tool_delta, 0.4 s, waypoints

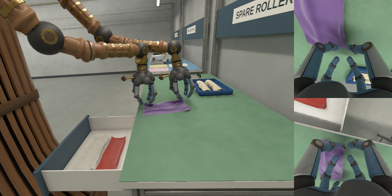R -35 319 840, 0 100 4, 56 -3 83, 50, tips 0 -35 179, 35 0 179, 0 35 179, -35 0 179. L 201 318 880, 19 98 0, -78 15 60, 45, tips 0 32 179, 32 0 179, 0 -32 179, -33 0 179. Base. Camera 1186, -2 34 94, 100 7 0

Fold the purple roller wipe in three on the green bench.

R490492472501500488513t500492500i509500500m500508500r492500500 L488498473499500497506t500503500i503500500m500496500r496500500 B500500500
